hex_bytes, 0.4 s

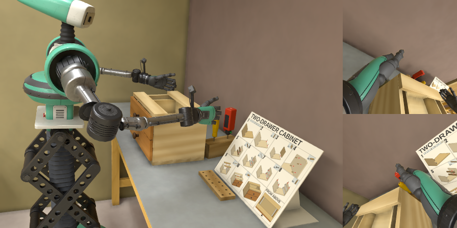R 155 385 1341, -11 17 98, 99 4 11, 0, tips 64 96 79, 23 81 105, 4 85 111, -13 79 106, -31 69 91. L 5 382 1757, 52 18 -84, -85 -5 -53, 0, tips 64 -96 80, 23 -81 105, 5 -84 111, -14 -78 106, -31 -69 91. Base. Camera 646, 2 30 95, 100 -5 0

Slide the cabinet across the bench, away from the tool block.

3BD8EE99E70E8337C3FFF8008008008008008008008008008008008008008008003B672C9978C782D82AFFF800800800800800800800800800800800800800800800800800800
